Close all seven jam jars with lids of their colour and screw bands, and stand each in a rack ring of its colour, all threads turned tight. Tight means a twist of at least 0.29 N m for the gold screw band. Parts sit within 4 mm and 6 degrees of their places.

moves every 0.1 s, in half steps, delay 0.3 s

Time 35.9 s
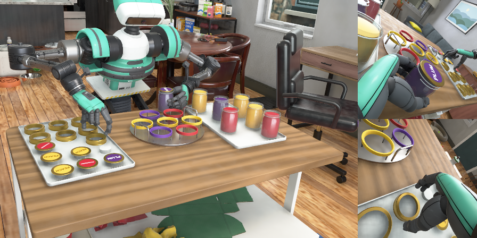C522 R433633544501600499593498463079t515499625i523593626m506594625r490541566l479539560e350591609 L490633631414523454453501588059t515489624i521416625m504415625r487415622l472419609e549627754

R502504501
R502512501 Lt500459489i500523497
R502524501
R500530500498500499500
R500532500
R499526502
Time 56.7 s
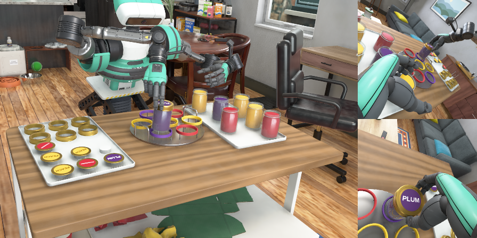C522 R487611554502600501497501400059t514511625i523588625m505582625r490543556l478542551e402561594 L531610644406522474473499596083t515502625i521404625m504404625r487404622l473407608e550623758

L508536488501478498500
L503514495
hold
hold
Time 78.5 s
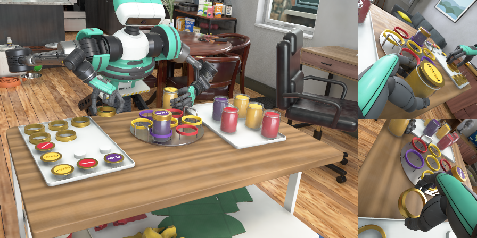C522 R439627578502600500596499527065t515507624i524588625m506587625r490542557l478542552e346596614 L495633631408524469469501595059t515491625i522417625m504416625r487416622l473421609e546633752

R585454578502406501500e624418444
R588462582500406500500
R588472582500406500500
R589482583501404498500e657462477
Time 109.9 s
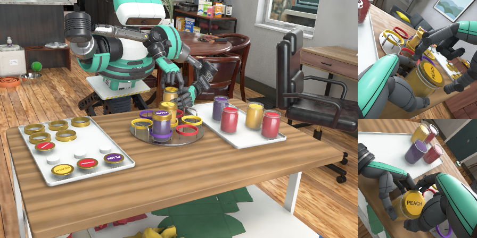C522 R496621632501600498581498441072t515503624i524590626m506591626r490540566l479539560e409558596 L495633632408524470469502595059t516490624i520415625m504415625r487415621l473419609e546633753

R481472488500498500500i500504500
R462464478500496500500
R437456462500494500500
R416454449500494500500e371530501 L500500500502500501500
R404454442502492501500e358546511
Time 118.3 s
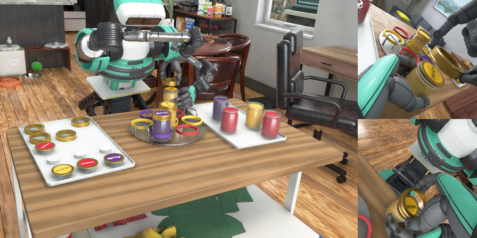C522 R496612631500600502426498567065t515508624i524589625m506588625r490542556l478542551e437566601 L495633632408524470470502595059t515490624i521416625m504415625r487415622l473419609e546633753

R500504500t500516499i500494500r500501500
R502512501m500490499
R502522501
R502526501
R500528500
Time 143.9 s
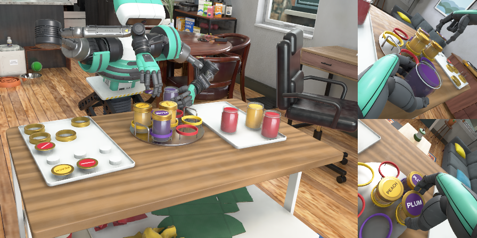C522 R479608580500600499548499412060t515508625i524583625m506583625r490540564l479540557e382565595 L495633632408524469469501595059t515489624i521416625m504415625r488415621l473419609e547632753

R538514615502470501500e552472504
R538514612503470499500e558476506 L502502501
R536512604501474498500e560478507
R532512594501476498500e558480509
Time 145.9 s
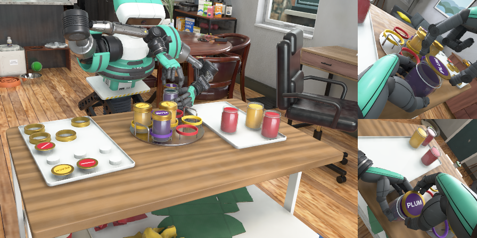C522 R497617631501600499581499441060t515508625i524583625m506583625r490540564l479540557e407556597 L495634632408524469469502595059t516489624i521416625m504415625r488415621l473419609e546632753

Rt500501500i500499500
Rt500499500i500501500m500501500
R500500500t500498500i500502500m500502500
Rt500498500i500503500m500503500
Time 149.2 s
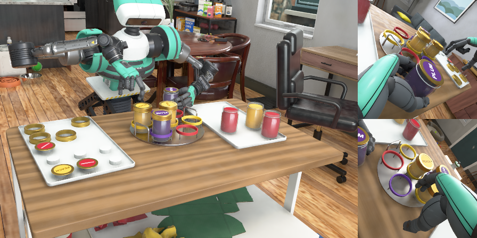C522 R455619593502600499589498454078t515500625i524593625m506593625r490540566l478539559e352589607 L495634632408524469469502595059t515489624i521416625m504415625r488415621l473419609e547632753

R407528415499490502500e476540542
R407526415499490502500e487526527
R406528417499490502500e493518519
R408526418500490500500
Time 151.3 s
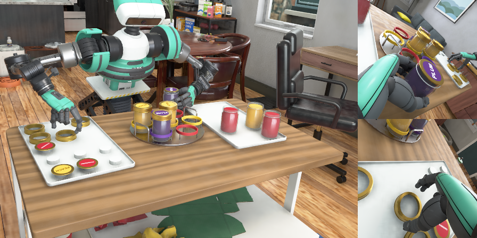C522 R406637549502600499596498471078t515500625i524593625m506593625r490540566l478539559e340605623 L495634632408524469469502595058t515489624i521416625m504415625r488415622l473419609e546632753

R500502500
Lm501515497r500507500l500501500
Rt500502500i500497500m500497500
Rt500508500i500491500m500491500
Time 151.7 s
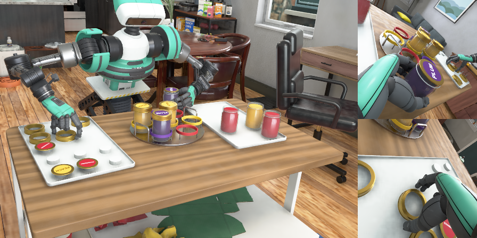C522 R406642549502600499596498471078t515500625i524593625m506593625r490540566l478539559e340605624 L495634632408524469469502595058t515489624i521416625m504415625r488415622l473419609e547632753

Rt500502500i500499500m500499500
Rt500506500i500497500m500498500r500500499l501500499
Rt500510500i499496500m500496500r500500497l501500497
Rt500514500i499492500m500492499
Rr500500497
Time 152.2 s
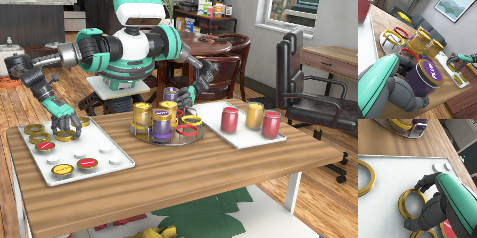C522 R406642549502600499596498471070t515504625i524589625m506589625r490540566l478539559e340605624 L495634632408524469469502595058t515489624i521416625m504415625r488415622l473420609e547632753

Rt501513499i500492500m500493499r500500497l501501498
Rl501501498
Rr500500497l500501498
Rt501513500l500500498
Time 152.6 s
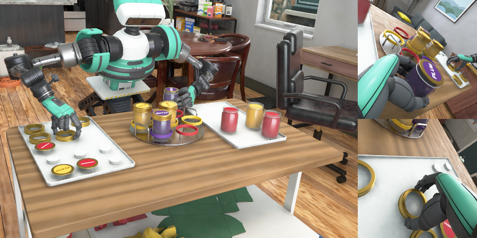C522 R406642549502600499596498471065t515506625i524587625m506587625r490540562l479539556e340605624 L495634632408524469468502595058t515489624i521416625m504415625r488415622l473420609e546632753

Rr500501497l500500498
R502496501
R502488501i499493500r500501498l500501498
R509478508500492500500
R521466518500480500500
R543458537500464500500r499501499l500501499
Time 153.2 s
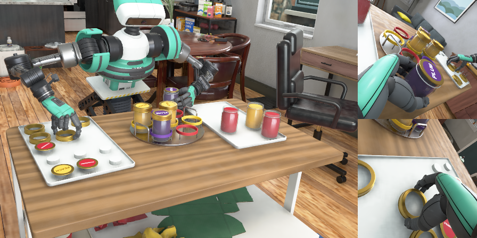C522 R406641549502600499596498471065t515506624i524587625m506587625r490541558l479540553e340605624 L495634632408524469468502595059t515489624i521416625m504415625r488415622l473420609e546632753

R563454557500446500500
R580456572500430500500
R589458580502422501500r500502499
R593458585502418501500
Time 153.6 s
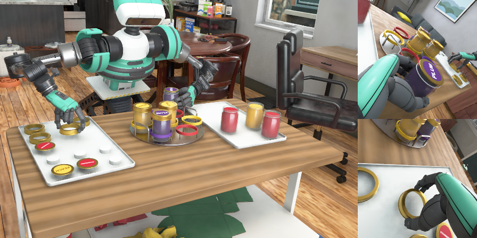C522 R410635552502600499599498484065t515506624i524587625m506587625r490541557l478541551e341603622 L495634632408524469468502595059t515489624i521416625m504415625r488415622l473420609e546632753

R594458586502418501500
R594458586501418498500
R596460585503418499500e578430441
R596460585503418499500e591422442
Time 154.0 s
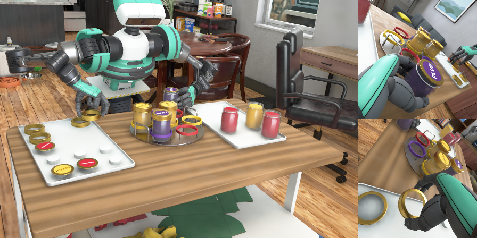C522 R427627568501600500594499535065t515506624i524587625m506587625r490543556l478542551e347595612 L495634632408524469468502595059t515489624i521416625m504415625r488415622l473420609e546632753

R596458585500418500500e604422448
R596464587500418500500e613432456
R596472587501418498500e628442463
R598482588503418499500e640450473
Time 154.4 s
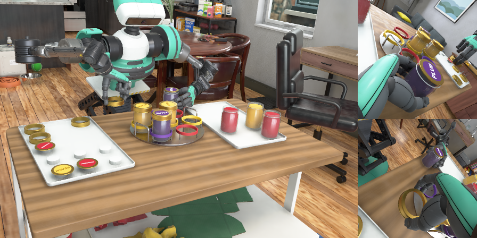C522 R446618585501600501560499580065t515506624i524587625m506587625r490543556l478542551e362581600 L495634632408524469469502595059t515489624i521416625m504415625r488415622l473420609e546632753

R598492588502418501500e650462484
R598498591500418500500e656472497
R598500591501418498500e655480513 Lr501507500l498501500
R593500588501422498500e657488529
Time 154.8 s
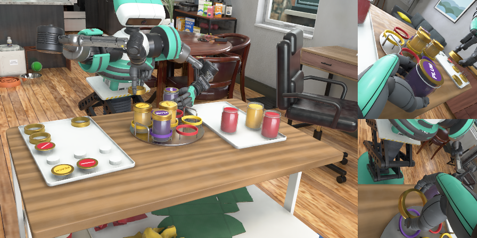C522 R465613602501600501506499600065t515506624i524587625m506587625r490543556l478542551e387569593 L495634632408524469468502595058t515488624i521416625m504415625r488415622l473420609e547632753

R588500582500428500500e642496541
R573500568500440500500e614500544
R551500547501458498500e579502536
R529500525501476498500e543502522
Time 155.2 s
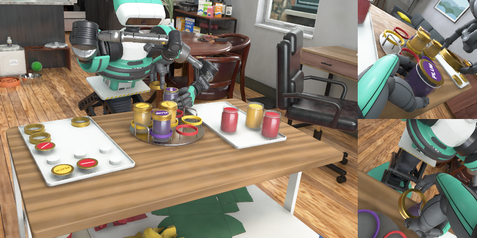C522 R485612620500600502451498587065t515506624i524587625m506587625r490543556l478542551e419564595 L495634632408524469469502595058t515489624i521416625m504415625r488415622l473420609e547632753

R511500509
R503500502498498499500
hold
R500500500
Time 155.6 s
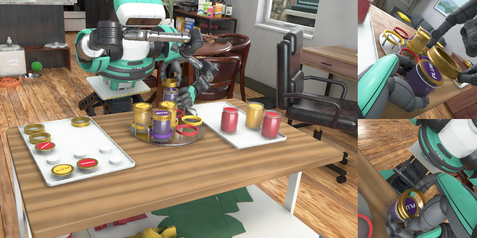C522 R496612631500600502426498567065t515506624i524587625m506587625r490543556l478542551e437565602 L495634632408524469469502595058t515489624i521416625m504415625r488415622l473420609e547632752

Rt501515499i499492500m500493499 Lt500460489l499500500
R500504500t501516499i499491500m500492499
R500510500
R500518500t501516499
R498524499
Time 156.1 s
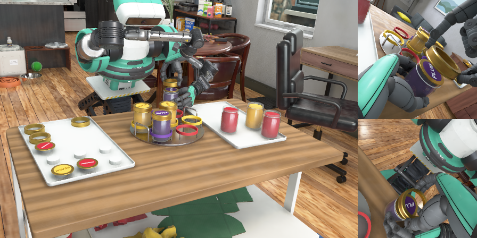C522 R496612631500600502425499566065t515506624i524587625m506587625r490543556l478542551e438564602 L495634632408525469469502595058t515489624i521416625m504415625r488415622l473420609e546632753

R500526500
R501524498
R500518500499504502500
R500512500499514502500e493500496
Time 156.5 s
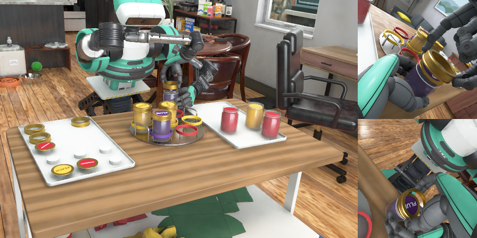C522 R496616631500600502425499566065t515507624i524587625m506587625r490543556l478542551e438566602 L495634632408525469469502595058t515489624i521416625m504415625r488415622l473420609e546632753

R500506500498546499500e472494484
R500502500499578497500
R498502499501604498500e419528453
R498502499500616500500
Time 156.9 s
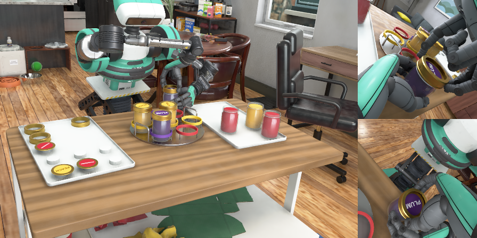C522 R496620631499600501428499569065t515507624i524587625m506587625r490543556l478542551e438568601 L495634632408525469469502595058t515489624i521416625m504415625r488415622l473420609e546632753

R499502497500622500500
R499500497500622500500e389482484 L501502503
R499500497501622498500e391464499
R499502497499620497500
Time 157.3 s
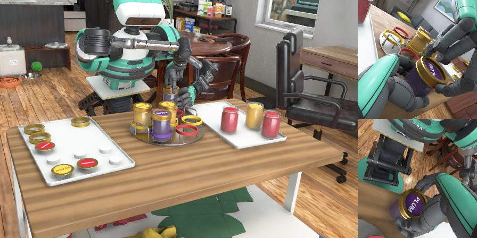C522 R496620631500600501484499599065t514507624i524587625m506587625r490543556l478542551e424570593 L495634632408524469469502595059t515489624i521416625m504415625r488415622l473420609e546632753

R499500497499616497500e419432531
R499500497498610499500
R499500497498596499500e469396568
R499500497498580499500
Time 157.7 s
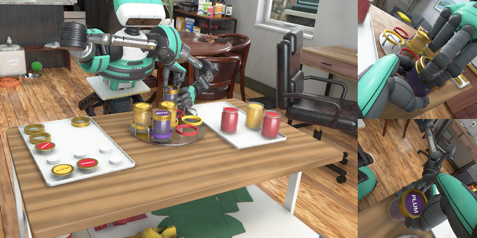C522 R496620631500600501562499578065t515507624i524588625m506588625r490543556l478542551e403564592 L495634632408525469469502595059t515489624i521415625m504414625r488415622l473420609e547632753

R499498497498568499500e504410576
R499500497499566502500e510444551 Lm500515497l500501500
R499500497499570502500e515472529
R499500497498576499500e523488512
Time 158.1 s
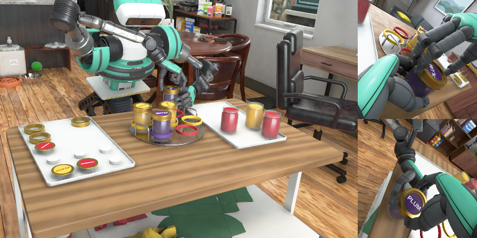C522 R496621631501600501598499522065t516507624i524588625m507587625r490543556l478542551e396546604 L495634632408525469469502595059t515489624i521415625m504415625r488415622l473419609e547632753

R500500496498580499500e537496502
R501500498500594500500e561504494
R501500498500610500500t498516499e589516490
R503500499500618500500e610530487
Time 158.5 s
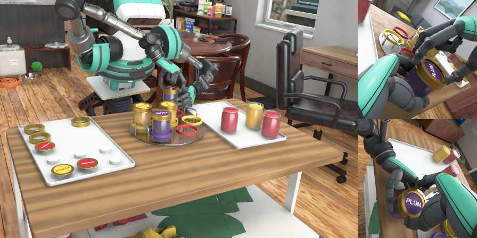C522 R496621631501600501597499474065t517507624i524588625m507587625r490543556l478542551e399538611 L495634632408524470469502595059t516489624i521416625m504415625r488415622l473420609e547632753

R503500499500618500500e618546485
R500500500500604500500
R500500500499582502500t500514500i499494500m500495500
R500502500499550502500t501505500i500498500m500498500
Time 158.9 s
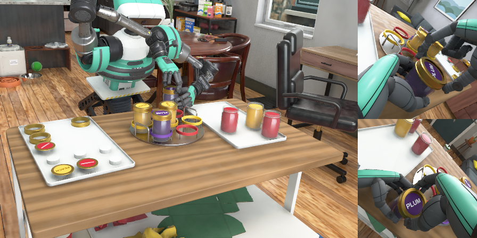C522 R496621631501600500556499417065t516506624i524586625m506586625r490543556l478542551e414541610 L495634632408524469469502595059t516489624i521415625m504415625r488415622l473420609e547632753

Rt501500500i500501500m500501500
R498502499501504503500t501499500i500502500
R498502499501498503500t502499500i500503500m500502500
R500502500499480502500t501499500i500503500m500503500
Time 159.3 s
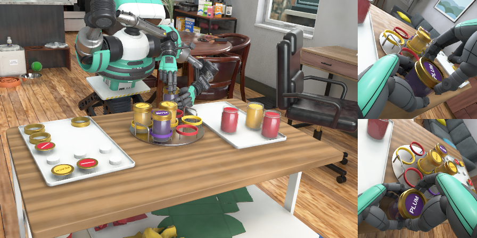C522 R496621631501600499502499400066t514505624i524586625m506586625r490543556l478542551e430545612 L495634632408524469469502595058t515489624i521416625m504415625r488415622l473420609e547632753

R501502498500458500500t501496500i500505500m500506500r500499501l500500501
R500500500500426500500t500496500i500505500r500498504l500498504
R500500500502402501500m500504500r500499503l500499503
R499500502500386500500t500499500r500498506l501498505e397538442
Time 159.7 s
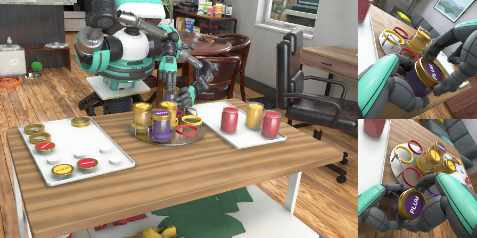C522 R496621631500600499504499400071t515503624i524589626m506588625r490543556l478542551e430545611 L495634632408524469469502595058t515489624i521416625m504415625r488415622l473420609e546632753

R498500499500384500500t500501500r500499504l501500503
R497500501500384500500i499500500r500500504l500500503
R500498500501388498500r500500503l500500502e410566459
R500500500503394499500
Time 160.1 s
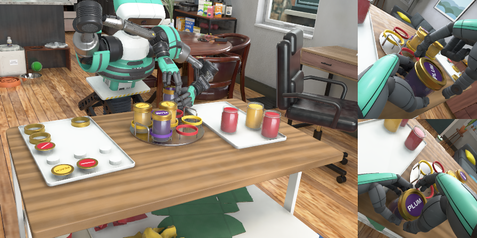C522 R497622631500600499562499421080t515499624i524594626m506594625r490541560l478540554e415550602 L495634632408524469469502595058t515489624i521416625m504415625r488415622l473420609e547632753

R502498501503400499500r500500502l501500501
R502500501503404499500r500500502l501500501
R503500499501404498500
R501500498503402499500l500499501
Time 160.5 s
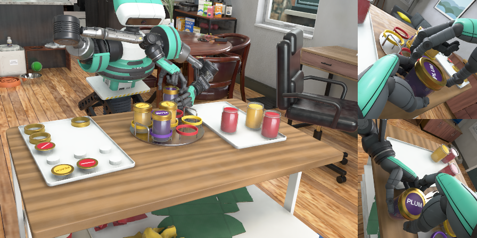C522 R496621631501600499599499487079t515500624i523594626m506594625r490541564l478540558e398562594 L495634632408525469469502595058t515489624i521416625m504415625r488415622l473420609e546632753

R500500500502396501500
R500500500502388501500
R502500501500384500500e586538495
R503500502500382500500 Ll498500500
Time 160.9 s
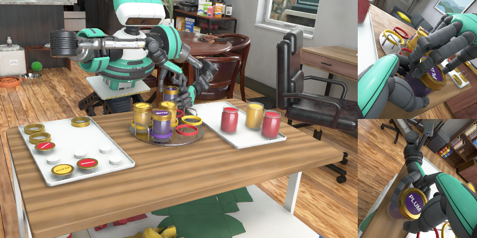C522 R496621631501600500585499552079t515500624i523594626m506594625r490541566l479539559e397574589 L495634632408524469469502595058t515489624i521416625m504415625r488415622l473420609e546632753

R502500504500382500500e608514517
R501500503502382501500
R502500501499382502500e602502534
R502500501499386502500t500504500i500498500m500498500
